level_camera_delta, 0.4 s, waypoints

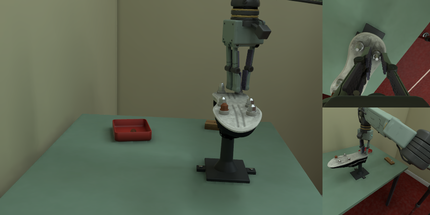R 193 181 960, 0 100 0, 91 0 41, 21. Base. Camera 399, 1 25 97, 100 -3 0

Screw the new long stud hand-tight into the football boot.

R500500500500500500479 B500500500
